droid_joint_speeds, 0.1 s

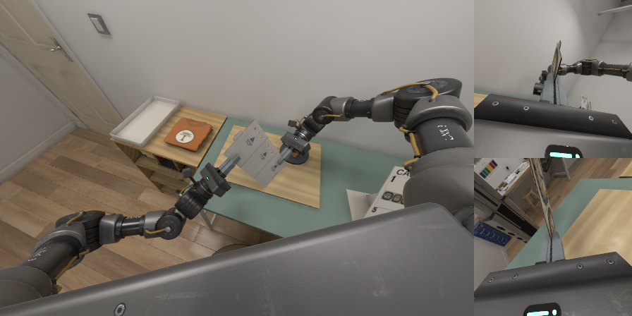R joints 86 48 -121 83 -41 64 35, 445 -263 153, -43 78 -45, 90 34 -27, 1. L joints 41 24 -100 114 45 5 51, 414 -73 273, 43 -81 41, -90 -33 29, 2. Torso joints 782. Base. Camera 121 -15 688, 57 -12 -81, -21 -98 0

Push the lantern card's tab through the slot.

[0.01, 0.01, 0.05, 0.03, -0.11, -0.03, 0.21, 1.00, 0.02, -0.02, -0.03, 0.06, 0.02, -0.10, -0.46, 1.00, 0.000, 0.000, 0.000, 0.00]
